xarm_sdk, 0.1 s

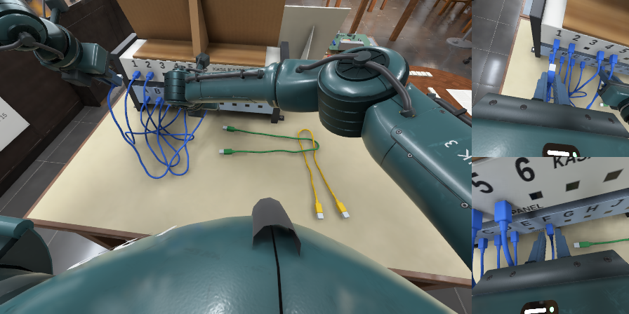R 581 167 83, 71 0 -71, 1 -100 1, 19. L 506 369 190, 60 1 -80, 1 -100 0, 13. Base. Head 8 52. Camera 104 11 463, 61 9 -79, 14 -99 0
right.set_servo_cartesian([581.0, 167.0, 83.2, 179.5, -44.9, 1.0])
right.set_gripper_position(146)
left.set_servo_cartesian([506.4, 368.8, 189.8, -180.0, -36.7, 0.6])
left.set_gripper_position(100)
base.move(0.0, 0.0, 0.0)
head.move(8.0, 52.0)

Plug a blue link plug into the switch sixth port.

right.set_servo_cartesian([556.1, 157.5, 111.2, 179.5, -44.9, 1.0])
left.set_servo_cartesian([506.2, 368.6, 190.0, -179.9, -36.6, 0.6])
left.set_gripper_position(0)
